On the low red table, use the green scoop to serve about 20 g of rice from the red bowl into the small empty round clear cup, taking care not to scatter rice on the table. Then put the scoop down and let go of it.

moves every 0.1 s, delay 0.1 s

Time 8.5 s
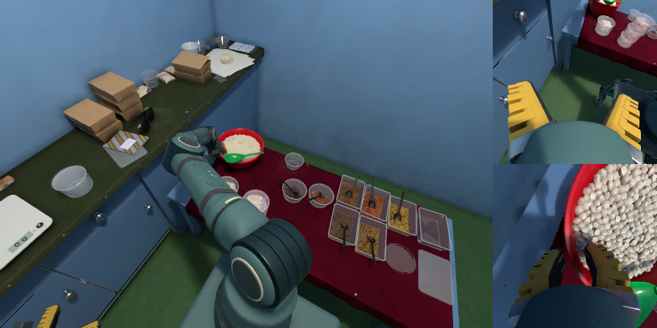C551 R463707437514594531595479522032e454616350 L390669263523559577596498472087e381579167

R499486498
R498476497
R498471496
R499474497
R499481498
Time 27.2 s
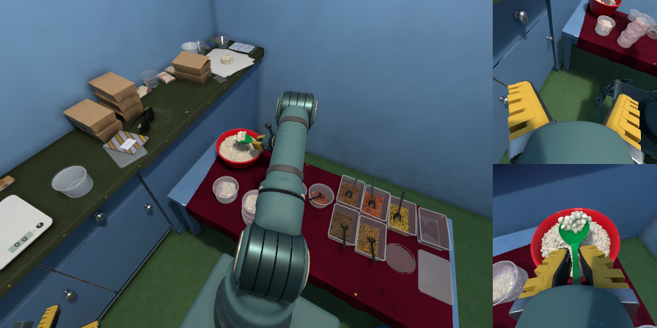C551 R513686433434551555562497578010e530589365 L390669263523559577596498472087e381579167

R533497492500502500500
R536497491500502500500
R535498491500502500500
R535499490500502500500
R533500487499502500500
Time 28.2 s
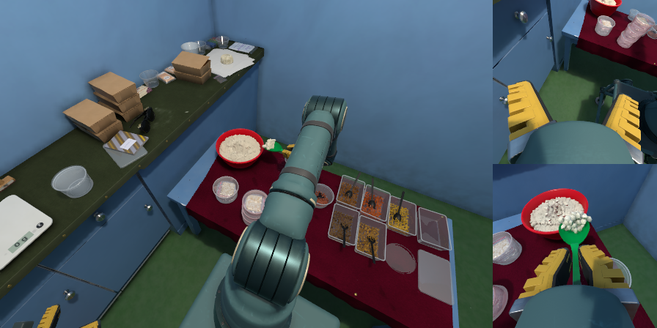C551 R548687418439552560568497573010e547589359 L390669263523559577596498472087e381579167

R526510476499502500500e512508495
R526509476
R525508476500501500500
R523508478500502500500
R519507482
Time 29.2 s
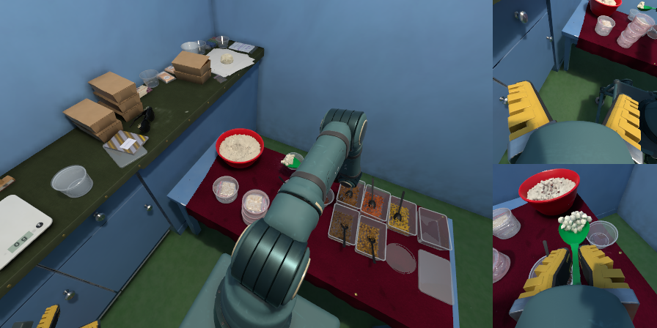C551 R568694399442553562572497570010e559594353 L390669263523559577596498472087e381578167

hold
R501500501
R502501503
R504502507
R508503513
R511505518
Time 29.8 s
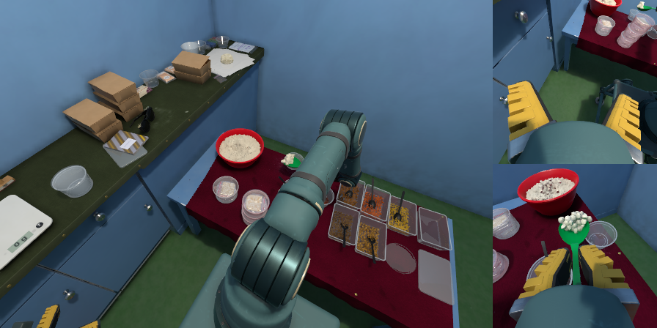C551 R568694401442553562572497570010e559595353 L390669263523559577596498472087e381578167

R514506522
R514506522499501498500
R513503520498500495500
R510499516497500491500
R506494509495500485500
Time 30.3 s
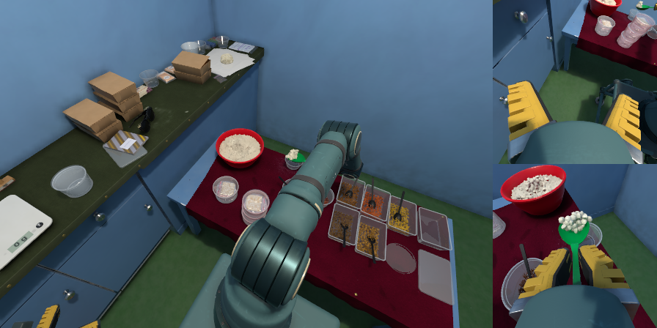C551 R575697411443556560571496570010e559603353 L390669263523559577596498472087e381578167

R502490503494499481500
R498488502493499478500
R496489501492499477500
R494488503492498477500
R492489503492498478500e464475511
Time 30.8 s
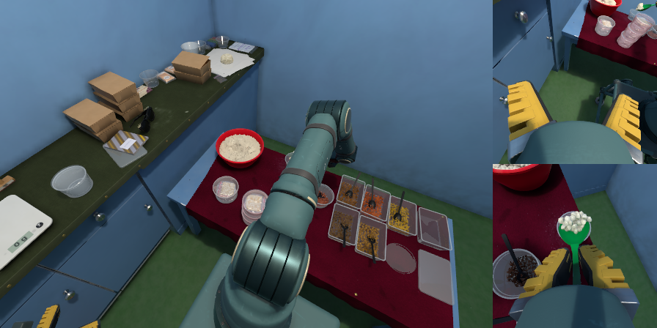C551 R576692414467579552566480572010e548589359 L390669263523559577596498472087e381578167

R491491503493499480500
R490492504494499481500
R489495504494499482500
R488495505494499482500
R487496504494499482500
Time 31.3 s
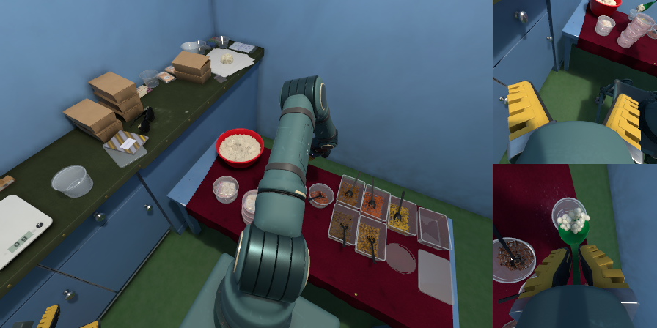C551 R571688416498592540554467578010e530578363 L390669263523559577596498472087e381578167

R486497505494499482500
R485498505494499483500
R484500505494499483500
R484501506494500483500
R484500507495499483500
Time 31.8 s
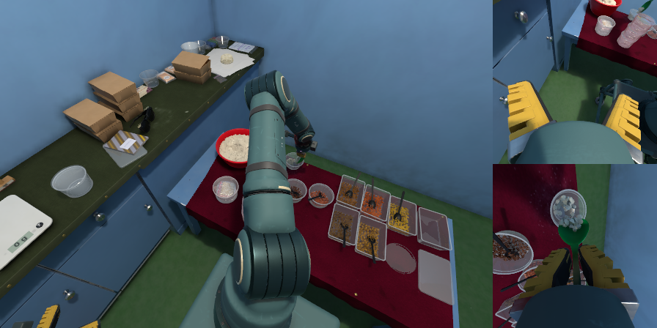C551 R564686419528591529540461583010e508579366 L390669263523559577596498472087e381578167

R487499506496499487500
R493498503
R505496500501501505500
R515493497505501515500
R523490494508501524500
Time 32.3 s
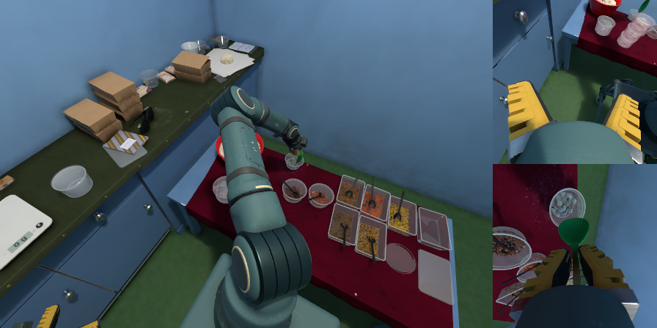C551 R560685421541588525534460585010e492587367 L390669263523559577596498472087e381578167

R525487493509501529500e584463490
R521490491510501530500
R515497486511502531500
R506505480511501531500
R499511475510501530500
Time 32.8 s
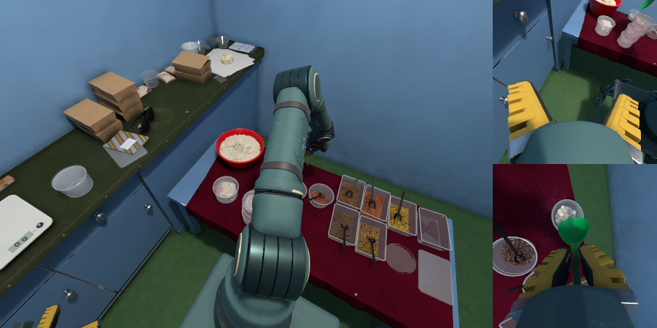C551 R571681416497592540555468577010e530572361 L390669263523559577596498472087e381579167

R494514473510502530500
R492515472511502530500
R493515474510501528500
R494513477509501525500
R496509482507501519500
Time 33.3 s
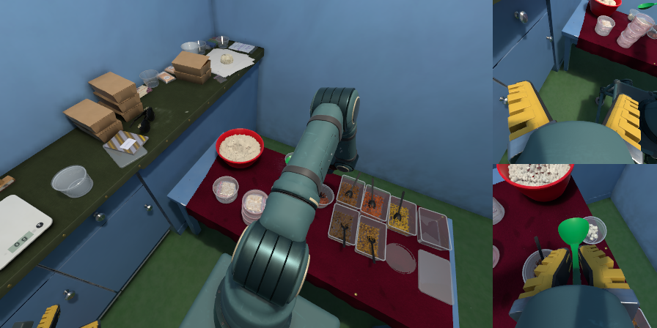C551 R568688402454569556570488571010e552582356 L390669263523559577596498472087e381579168

R498506488504501512500
R498503495502500506500
hold
R500500500
hold
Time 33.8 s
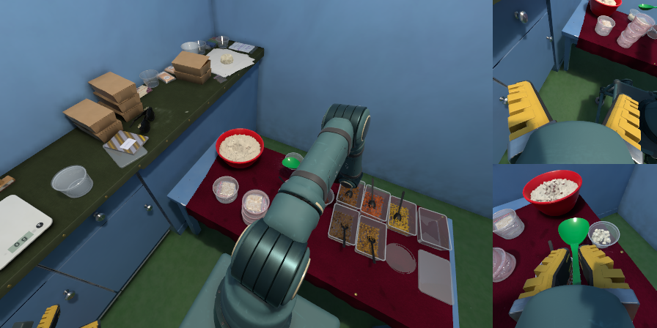C551 R567691396442554561572498570010e559590353 L390669263523559577596498472087e381579167

R500500501
R495499505
R489497511500499500500
R480495521
R472493529500498501500
R466491535e477494512
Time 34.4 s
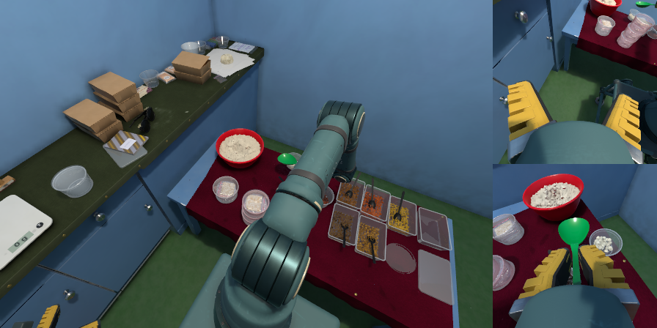C551 R560690403441553561571498570010e556589354 L390669263523559577596498472087e381579167

R463490538500498500500
R460491539500498500500
R460494537500498500500
R458500532500498500500
R453506527501497500500
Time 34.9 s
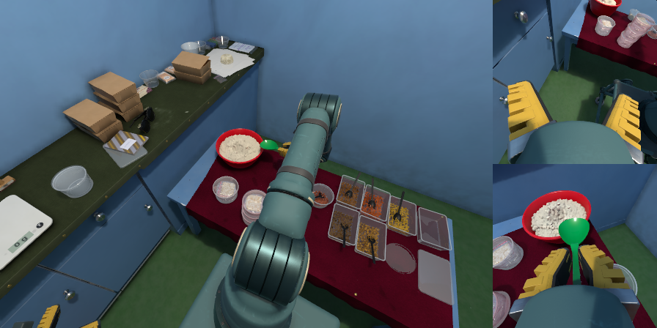C551 R540686424438553558568498574010e544587361 L390669263523559577596498472087e381579167

R450512521501497500500
R450516516500497501500
R453518513500497501500
R459519511501498500500
R470518508501499500500
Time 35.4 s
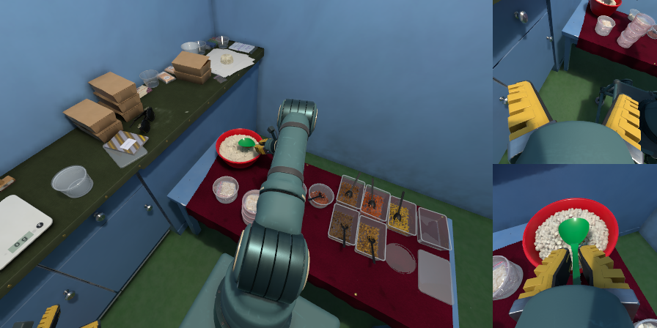C551 R513694434434552554563499578010e532595366 L390669263523559577596498472087e381579167

R480517505500499500500
R491516502
R497514500
R500510500
R500506500
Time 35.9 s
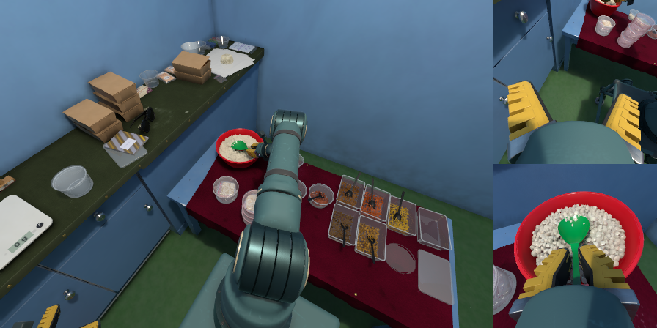C551 R506702436434552554562498578010e528605367 L390669263523559577596498472087e381579167

R500503500
hold
hold
hold
hold
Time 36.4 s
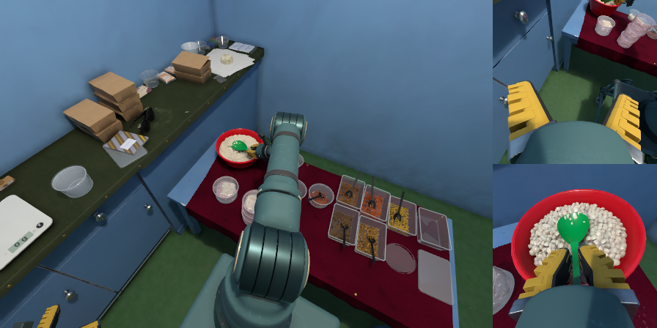C551 R506703436434552554562498578010e528606367 L390669263523559577596498472087e381579167

hold
hold
hold
hold
hold
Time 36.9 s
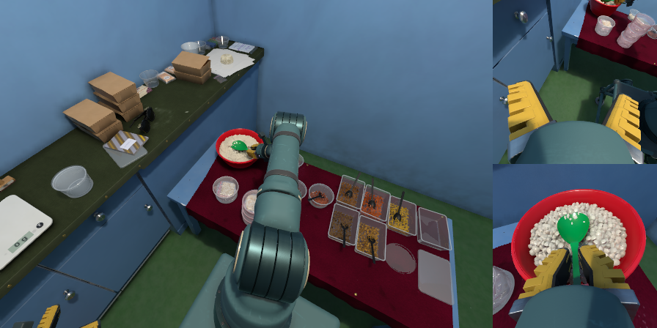C551 R506703436434552554562498578010e528606367 L390669263523559577596498472087e381579167

hold
hold
hold
hold
hold
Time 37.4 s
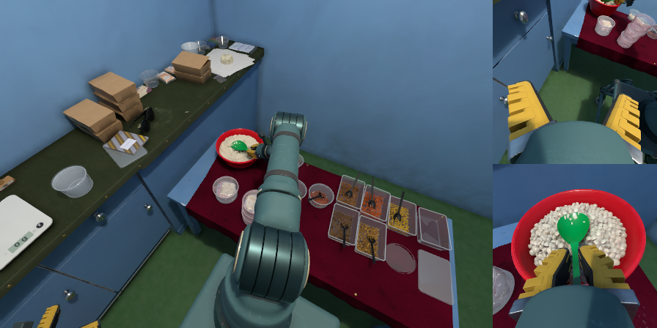C551 R506703436434552554562498578010e528606367 L390669263523559577596498472087e381579167

hold
hold
hold
hold
hold
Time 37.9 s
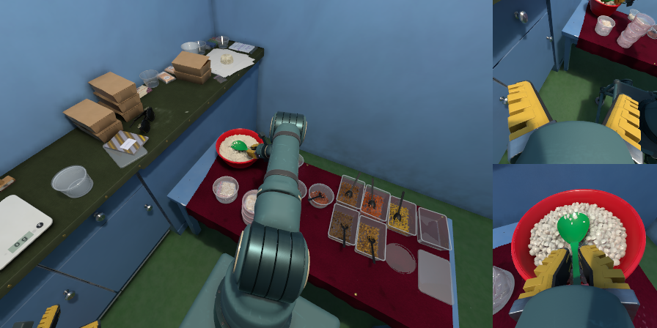C551 R506703436434552554562498578010e528606367 L390669263523559577596498472087e381579167

hold
hold
hold
hold
hold
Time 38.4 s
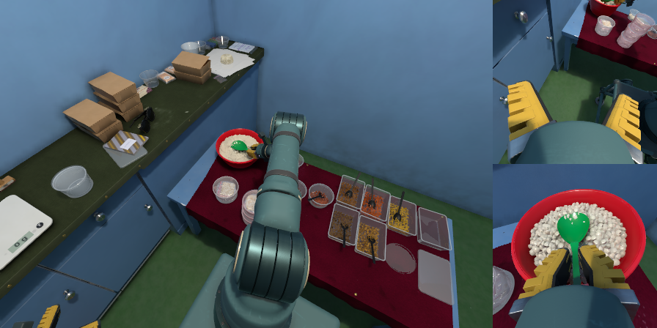C551 R506703436434552554562498578010e528606367 L390669263523559577596498472087e381579167

hold
hold
hold
hold
hold
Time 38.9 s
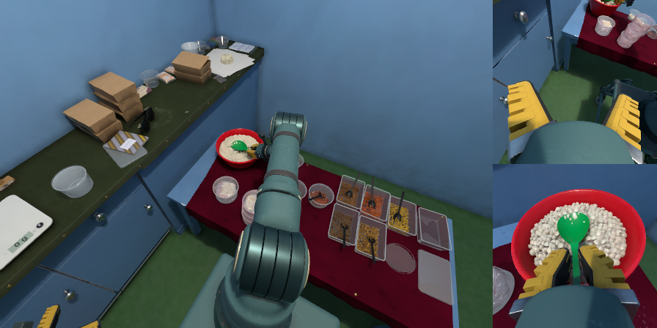C551 R506703436434552554562498578010e528606367 L390669263523559577596498472087e381579167

hold
hold
hold
hold
hold
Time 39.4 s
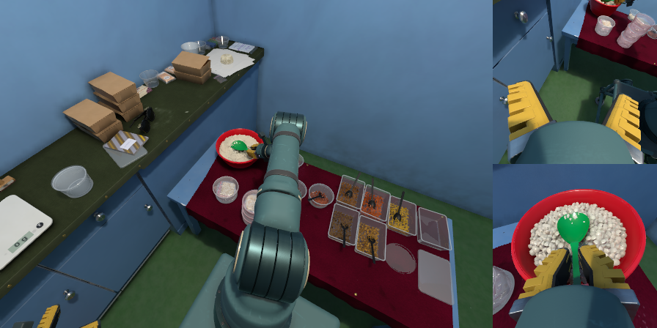C551 R506703436434552554562498578010e528606367 L390669263523559577596498472087e381579167

hold
hold
hold
hold
hold
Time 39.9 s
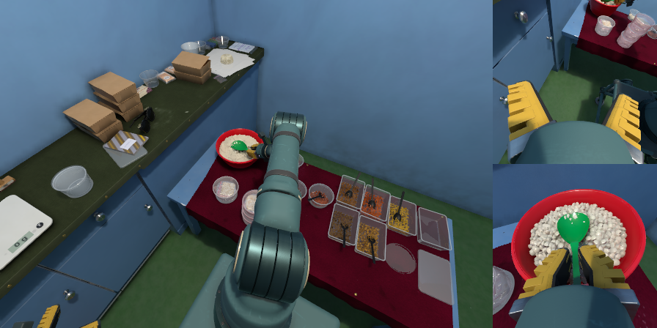C551 R506703436434552554562498578010e528606367 L390669263523559577596498472087e381579167

hold
hold
hold
hold
hold
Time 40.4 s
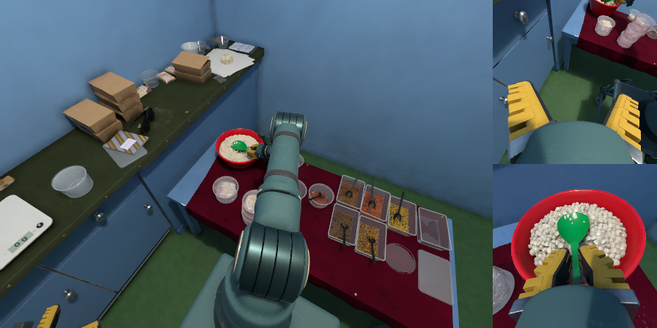C551 R506703436434552554562498578010e528606367 L390669263523559577596498472087e381579167

hold
hold
hold
hold
R500500500500500500528
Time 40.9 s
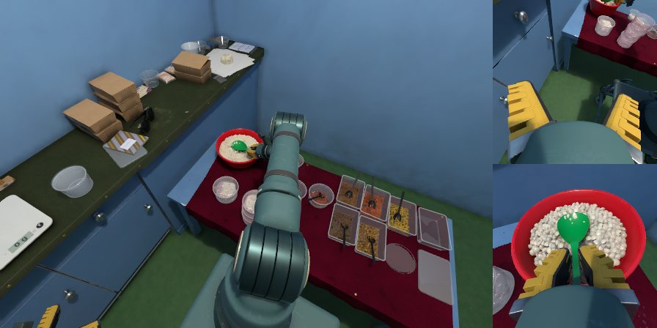C551 R506703436434552554562498578010e528606367 L390669263523559577596498472087e381579167

hold
hold
hold
hold
hold
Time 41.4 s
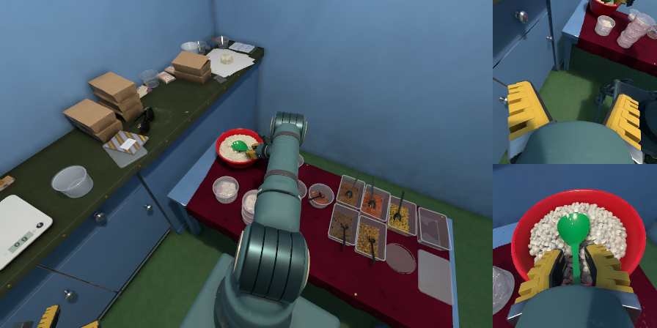C551 R506703436434552554562498578036e528606367 L390669263523559577596498472087e381579167

hold
hold
hold
R502497499
R504493497
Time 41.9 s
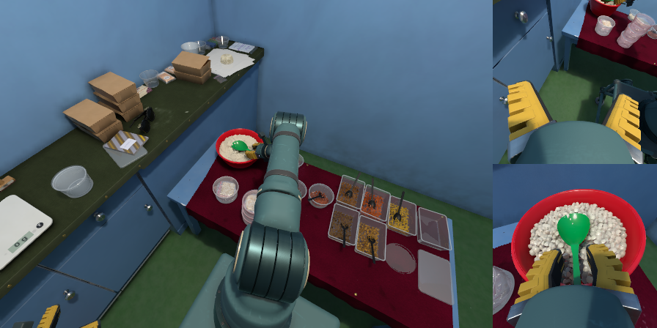C551 R506703436434552554562498578036e528606367 L390669263523559577596498472087e381579167

R508485493e501483501
R510479490
R501476490498502496500
R487479491494505492497
R468484495491508488500
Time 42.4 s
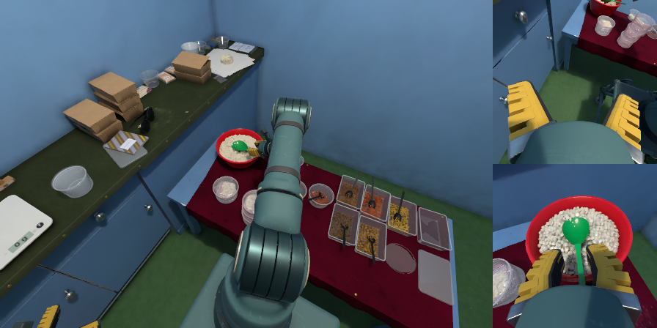C551 R507694432437556554564498576036e528594367 L390669263523559577596498472087e381579167

R454491498488511483500
R444496498487513479500
R441499498486514477500
R444502498487514479500
R447504499488513480500
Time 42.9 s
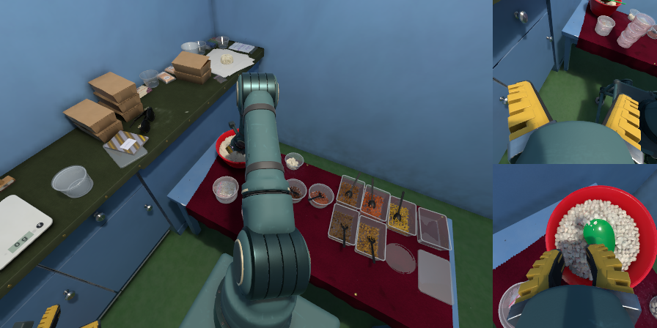C551 R481690431473583548578489562034e504577366 L390669263523559577596498472087e381579167

R456504499491511484500
R469503499494508489500
R484502499497504494500
R494501500
hold
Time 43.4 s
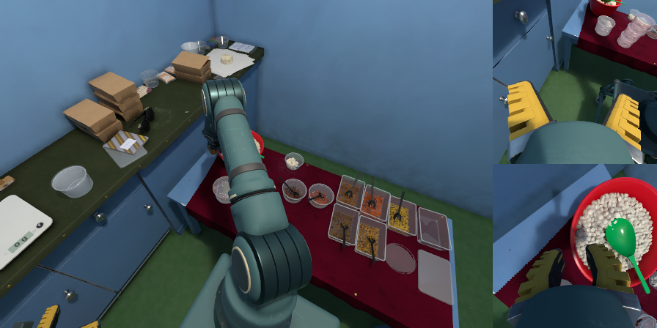C551 R464692430498592539583480552034e484579363 L390669263523559577596498473087e381579167

hold
R500500500
hold
hold
hold
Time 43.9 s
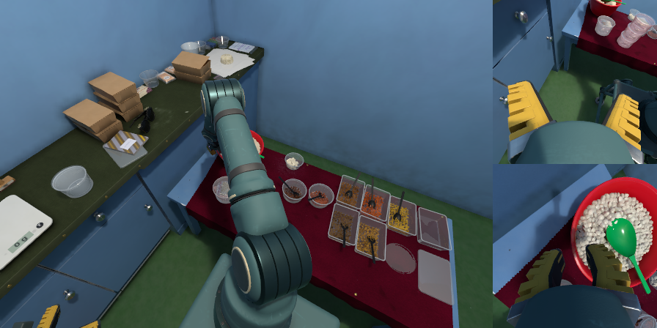C551 R464692430498592539583479552034e484580363 L390669263523559577596498472087e381579167

hold
hold
hold
hold
hold
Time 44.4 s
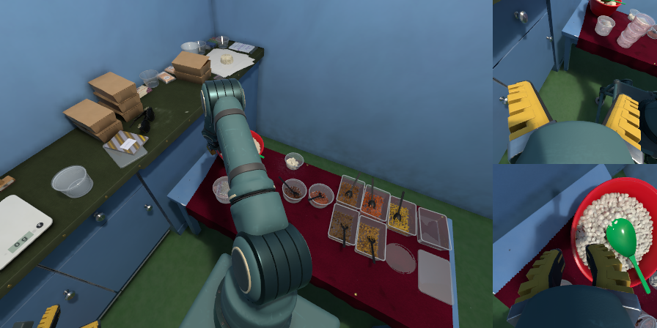C551 R464692430498592539583479552034e484580363 L390669263523559577596498472087e381579167

hold
R500503501500500500497
R500507502
R500512503
R500516503500500500495
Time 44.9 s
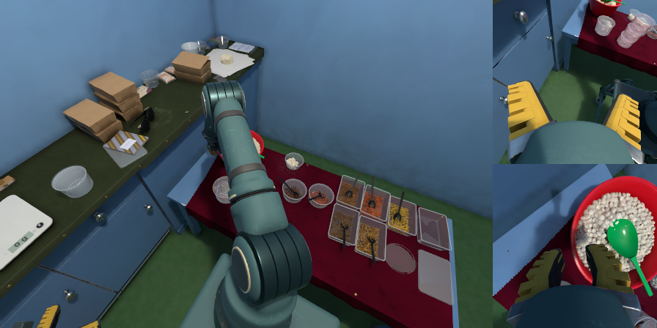C551 R464694431498592539583479552034e484581364 L390669263523559577596498472087e381579167

R500518503
R500517504
R501517504
R501516504500500500496
R500513503
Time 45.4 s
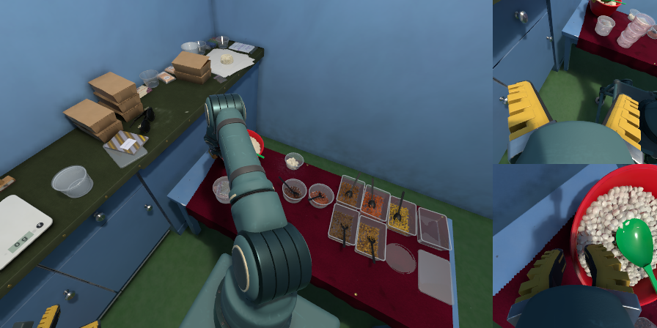C551 R464704433498592539583479552030e484591365 L390669263523559577596498472087e381579167

R499508502
R500504501
hold
hold
R500500500500500500470
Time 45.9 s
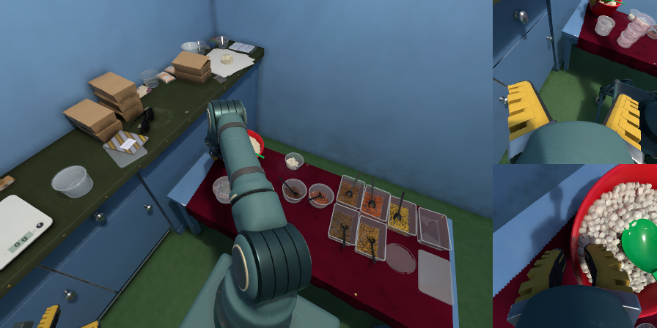C551 R464707434498592539583480552030e485595366 L390669263523559577596498472087e381579167

hold
hold
hold
hold
hold
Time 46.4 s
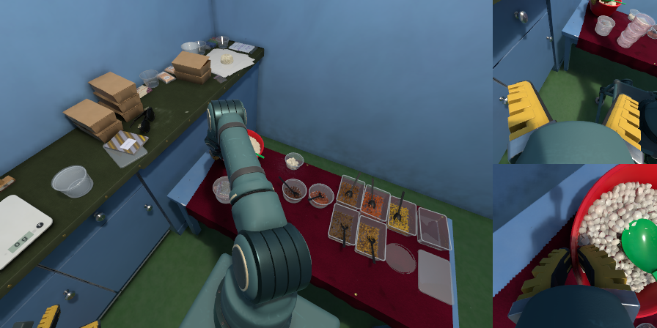C551 R464707434498592539583480552008e485595366 L390669263523559577596498472087e381579167

hold
hold
hold
hold
hold
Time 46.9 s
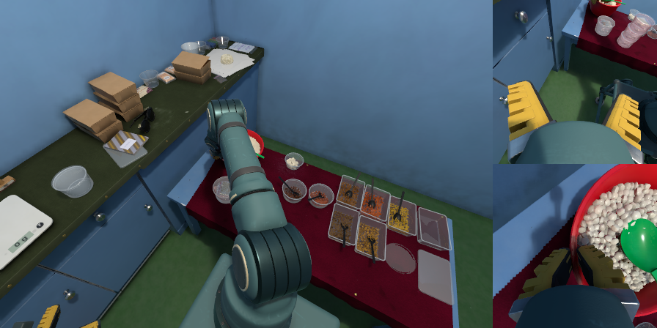C551 R464706434498592539583480552006e485595366 L390669263523559577596498472087e381579168

R500501499500498500500
R502501496500495500500
R505501492500490499500
R507501489500485499500
R509501488500483500500
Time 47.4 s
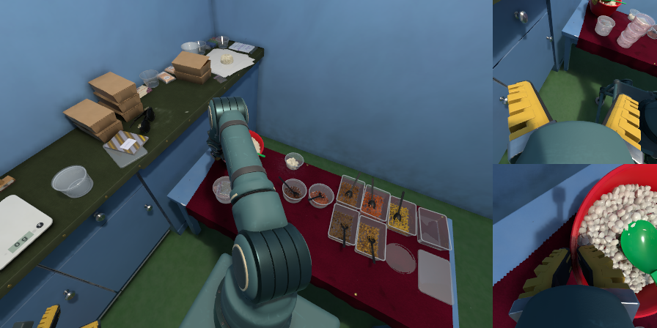C551 R466706431494592539577479560006e486593366 L390669263523559577596498472087e381579168

R510501488500482500500
R512501489500481499500
R513501490499480499500
R513502491499481500500
R514502491499481500500
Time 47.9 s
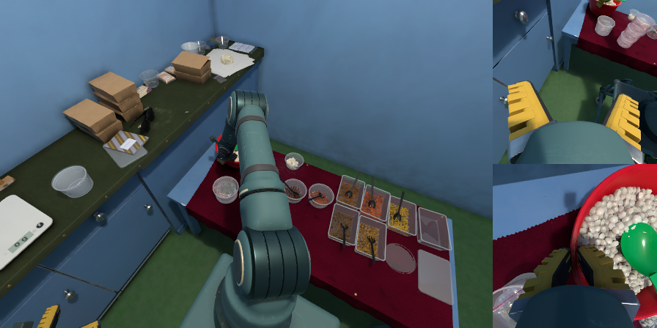C551 R472706426481592535552479583007e499590368 L390669263523559577596498472087e381579168

R514502492499481500500
R516502495500481500500
R517501497500481500500
R517501498500480499500
R516501499500481499500
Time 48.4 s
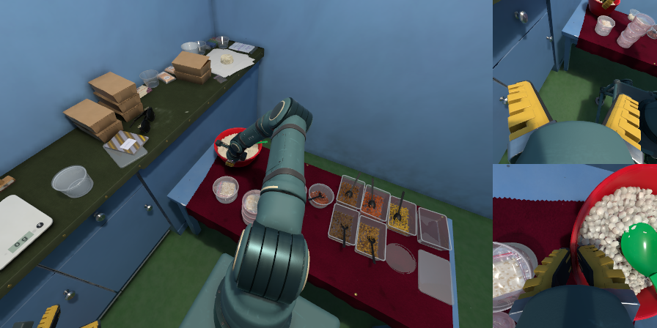C551 R480706422470592526520479596007e528598367 L390669263523559577596498472087e381579167

R516501500500481500500
R517501502500480500500
R517501504500480500500
R516501505499481500500
R516501506499481500500
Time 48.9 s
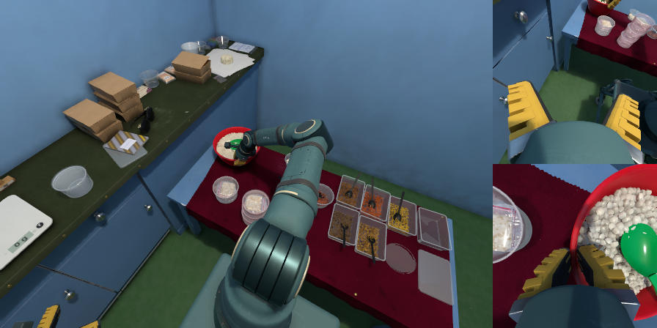C551 R488706423463592514485479597007e545611361 L390669263523559577596498472087e381579167

R515501507500481499500
R514501508501481499500
R514501510500481499500
R513501511500481499500
R511501512500482499500
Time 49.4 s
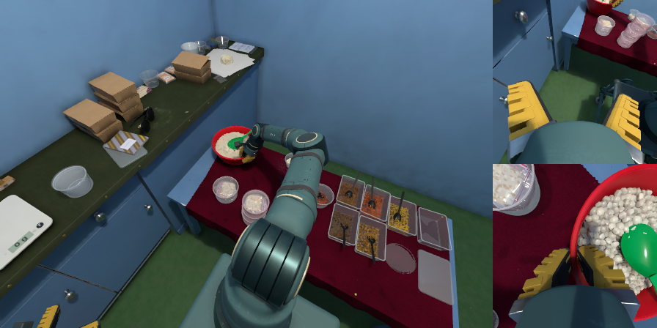C551 R497706428460592500453479586007e545621359 L390669263523559577596498472087e381579168

R509501510500484499500
R507501508501488499500
R504501505501493499524
R502501502500497499500
R501501501
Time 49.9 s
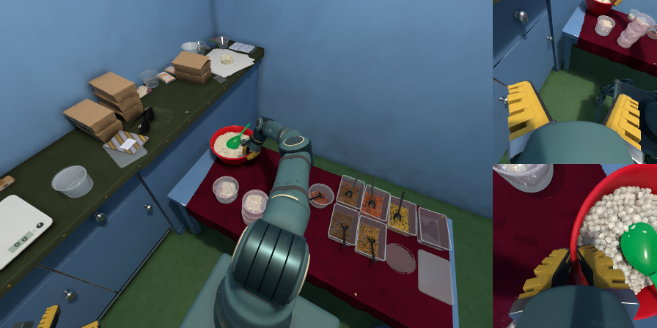C551 R501706432461592492435479573007e536626361 L390669263523559577596498472087e381579167

hold
hold
hold
hold
hold
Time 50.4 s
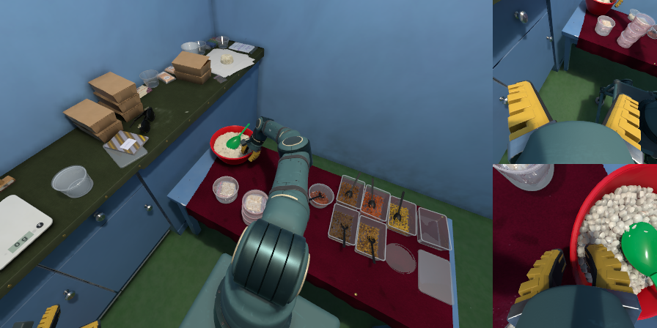C551 R501707432461592492435479573032e536626361 L390669263523559577596498472087e381579167

hold
hold
R500499500
R501494500
R502487501
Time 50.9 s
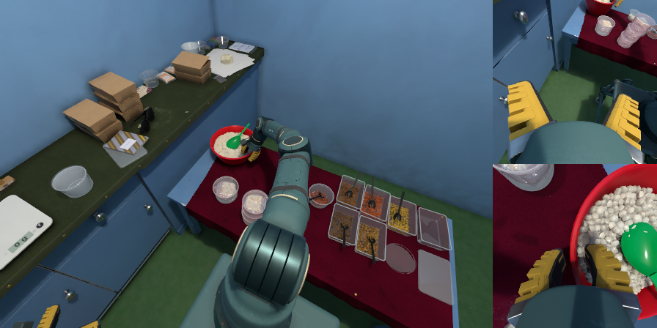C551 R501706432461592491435479573032e536626361 L390669263523559577596498472087e381579167

R504479501
R504472500500499500514
R504470496
R505469491500500500529
R505468482
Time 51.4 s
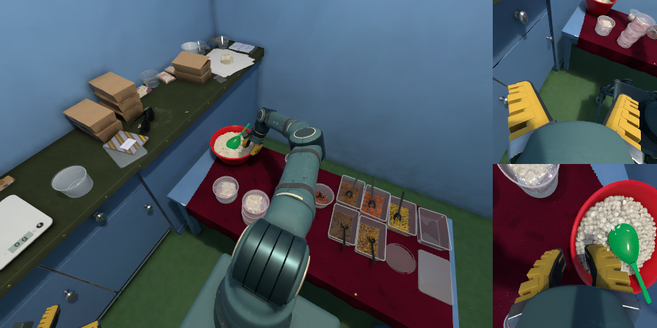C551 R503693431462592492434479573035e543617360 L390669263523559577596498472087e381579167

R504470474
R503476476e525471488
R502483483e516478491
R501492491
R500498497
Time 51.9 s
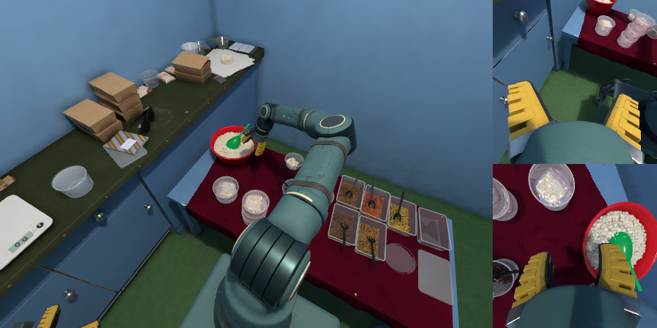C551 R505680420462592492435479573062e557601355 L390669263523559577596498472087e381579168

hold
hold
hold
hold
hold
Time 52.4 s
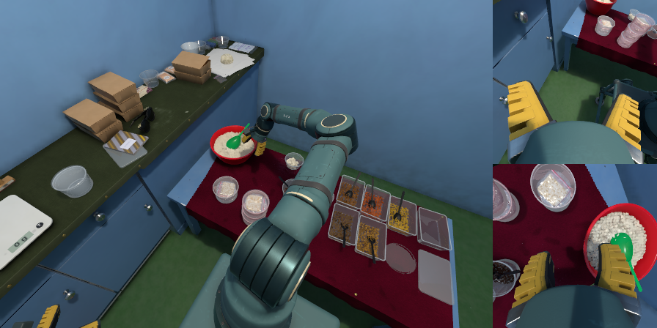C551 R505679420462592492435479573062e557601354 L390669263523559577596498472087e381579167

hold
hold
hold
hold
hold
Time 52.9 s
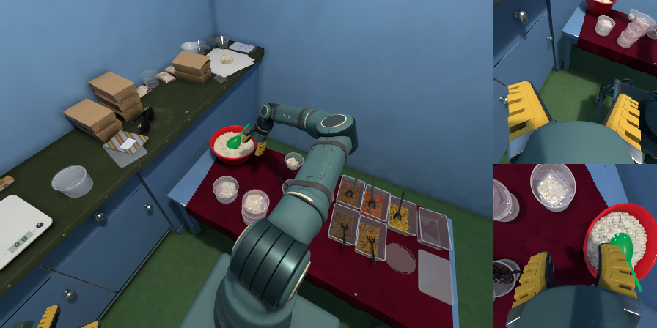C551 R505679420462592492435479573062e557601354 L390669263523559577596498472087e381579167

hold
hold
hold
hold
hold
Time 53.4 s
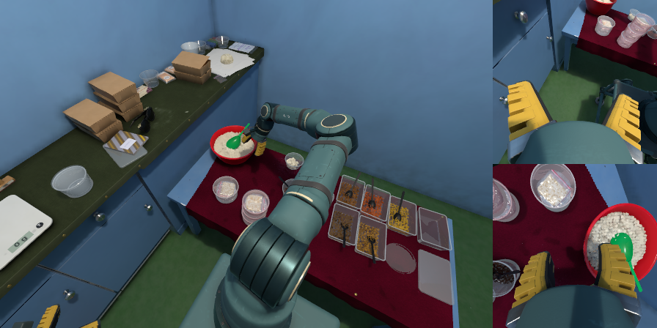C551 R505680420462592492435479573062e557601354 L390669263523559577596498472087e381579167

hold
hold
hold
hold
hold
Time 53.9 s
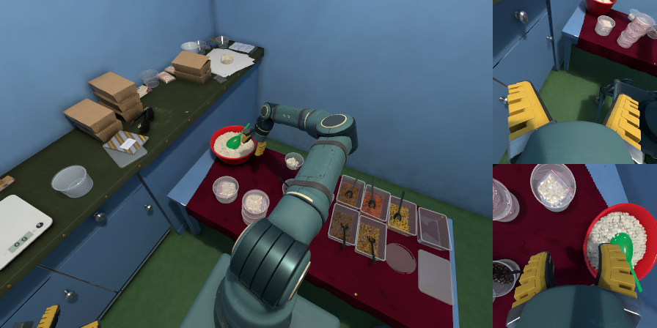C551 R505680420462592492435479573062e557601354 L390669263523559577596498472087e381579167

done
